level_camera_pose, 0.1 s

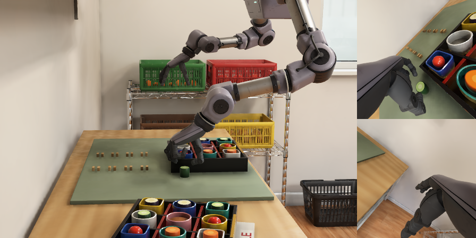R -13 288 2244, 0 100 0, -100 0 -7, 96, tips 15 -12 123, 26 105 124, 5 106 125, -16 106 122, -40 102 103. L 18 429 1433, 0 100 0, 98 0 -19, 26, tips 15 -18 109, 23 -75 109, 5 -43 74, -11 -40 66, -27 -38 60. Base. Camera 478, 0 20 98, 100 0 0
R497572811500600500400500493096t500500500i500500500m500500500r500500500l500500500 L505607608500600500598500481026t500500500i500500500m500500500r500500500l500500500 B500500500

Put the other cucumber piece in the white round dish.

L505609608500600500598500481024t500497500i500501500l500500499
